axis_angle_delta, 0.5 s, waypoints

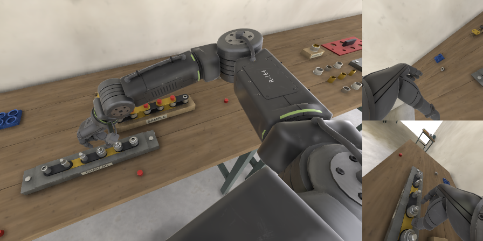R 472 22 69, 0 1 -100, 50 87 1, 25, tips 12 13 105, 13 64 105, 5 36 58, -8 35 51, -18 34 47. L 475 402 302, 0 0 -100, -100 0 0, 81, tips 13 10 103, 18 -89 104, 3 -90 105, -11 -90 102, -24 -88 86. Base. Head -33 51. Camera 117 -39 520, 52 -34 -78, -54 -84 0

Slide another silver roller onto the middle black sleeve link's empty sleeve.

right position: 3.1 -14.7 3.9; rotation: -0.02 0.01 -1.00 13.7; gripper: 2.3; thumb: 0.0 0.2 0.0; index: 0.0 0.1 0.0; middle: 0.0 0.0 0.4; ring: 0.0 -0.2 0.4; little: 0.1 -0.1 0.3
left position: 0.0 -0.1 0.0
base: 0.0 0.0 0.0
